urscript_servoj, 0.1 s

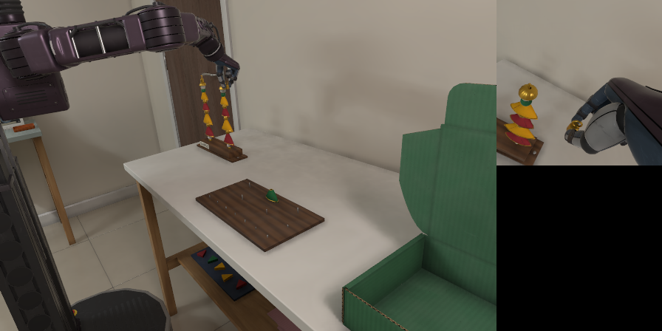R joints 96 36 -98 93 68 -55 69, 597 -58 281, -1 26 -97, 100 4 0, 2, tips 13 29 104, 14 49 105, 5 38 52, -8 35 47, -18 35 43. Torso joints 711. Base. Camera 110 -1112 458, 42 83 -38, 87 -48 -9
servoj([1.6834, 0.6260, -1.7069, 1.6296, 1.1905, -0.9647, 1.2059])
rq_move(249)
set_thumb([0.013, 0.029, 0.104])
set_index([0.014, 0.049, 0.105])
set_middle([0.005, 0.038, 0.052])
set_ring([-0.008, 0.035, 0.047])
set_little([-0.018, 0.035, 0.043])
set_torso([0.711])
set_base([0.000, 0.000, 0.0000])

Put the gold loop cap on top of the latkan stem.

servoj([1.7084, 0.4803, -1.7009, 1.5353, 1.1775, -1.0178, 1.2969])
rq_move(255)
set_thumb([0.014, 0.042, 0.099])
set_index([0.015, 0.038, 0.100])
set_middle([0.005, 0.038, 0.053])
set_ring([-0.008, 0.034, 0.048])
set_torso([0.712])
